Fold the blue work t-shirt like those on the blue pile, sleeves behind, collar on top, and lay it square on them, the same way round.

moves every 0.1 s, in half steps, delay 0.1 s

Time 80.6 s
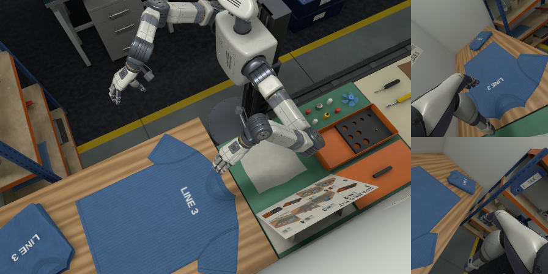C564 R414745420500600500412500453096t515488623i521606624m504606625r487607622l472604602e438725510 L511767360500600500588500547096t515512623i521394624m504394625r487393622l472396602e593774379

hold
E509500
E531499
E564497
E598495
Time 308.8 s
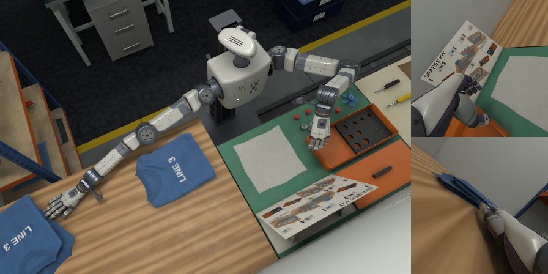C564 R319857328459586468433448447030t556604574i527644597m504654601r482645598l460622585e415816411 L604800395500600499512501599060t515491624i521416626m504416625r488416622l473413610e655788476

R512500509m501497504e471456539
R513500510m501499501e477460537
R514496509m500501499e479466533
R520494510502498499500m499502497e480466537
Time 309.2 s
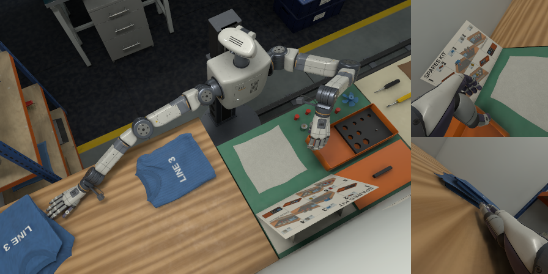C564 R321857329460586468433449446029t556604574i527644597m505651604r482645598l460622585e410808418 L604800394500600499512501599060t515491624i521416626m504416625r488416622l473413610e655788476

R526492511e479466543
R533492498499496498500
R539494479499496498500
R541496465502494499500
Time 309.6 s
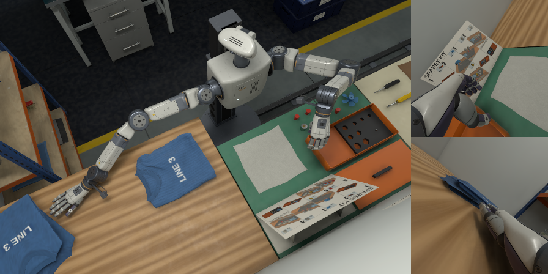C564 R325855330461586468433449445030t556604574i527644597m504653602r482645598l460622585e407804423 L604800395500600499512501599060t515491624i521416626m504416625r488416622l473413610e655788476

R540498460502494499500
R539498461502494499500
R537496463502496499500
R532498466502496499500
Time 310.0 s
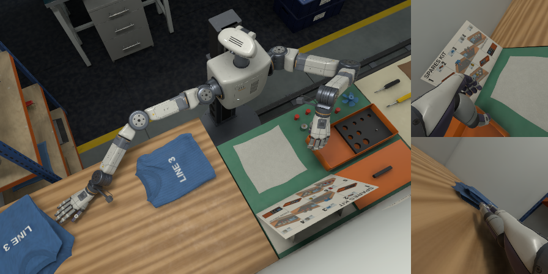C564 R334855323463587467435450442030t556604574i527644597m504653602r482645598l460622585e408804422 L604800394500600499512501599060t515491624i521416626m504416625r488416622l473413610e655788476

R527500465502494499500
R521502467502494499500
R519502468
R520502470499496498500
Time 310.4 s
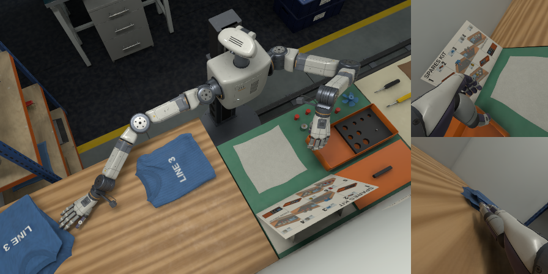C564 R339854316464587467437451439030t556604574i527644597m504653602r482645598l460622585e410807418 L604800394500600499512501599060t515491624i521416626m504416625r488416622l473413610e655788476

R519500471499494498500
R511504482
R506508491
R500510500
